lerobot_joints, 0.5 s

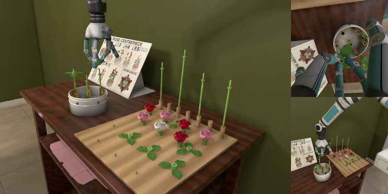R joints -31 52 83 0 45 -89, 592 319 219, 0 0 -100, -50 87 0, 13, tips 0 -5 144, 89 -29 145, 12 16 146, -12 15 146, -100 -32 140. Torso joints 839. Base. Camera 135 -471 418, 63 69 -37, 75 -66 3
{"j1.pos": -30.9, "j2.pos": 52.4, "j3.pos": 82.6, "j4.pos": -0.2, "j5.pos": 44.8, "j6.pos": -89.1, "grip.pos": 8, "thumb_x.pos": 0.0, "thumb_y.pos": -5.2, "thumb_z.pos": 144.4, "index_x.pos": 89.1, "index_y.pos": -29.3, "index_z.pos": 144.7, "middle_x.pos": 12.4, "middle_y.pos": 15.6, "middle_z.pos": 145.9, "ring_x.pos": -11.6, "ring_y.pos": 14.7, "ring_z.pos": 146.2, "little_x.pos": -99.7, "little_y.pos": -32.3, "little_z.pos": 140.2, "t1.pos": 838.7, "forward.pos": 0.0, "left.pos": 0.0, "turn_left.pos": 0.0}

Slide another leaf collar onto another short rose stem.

{"j1.pos": -31.8, "j2.pos": 56.9, "j3.pos": 76.6, "j4.pos": 0.3, "j5.pos": 45.8, "j6.pos": -88.7, "grip.pos": 0, "thumb_x.pos": 0.0, "thumb_y.pos": 0.0, "thumb_z.pos": 142.0, "index_x.pos": 88.8, "index_y.pos": -29.2, "index_z.pos": 144.9, "middle_x.pos": 8.0, "middle_y.pos": 11.1, "middle_z.pos": 143.3, "ring_x.pos": -6.3, "ring_y.pos": 9.7, "ring_z.pos": 143.0, "little_x.pos": -99.9, "little_y.pos": -32.4, "little_z.pos": 140.4, "t1.pos": 838.7, "forward.pos": 0.0, "left.pos": 0.0, "turn_left.pos": 0.0}
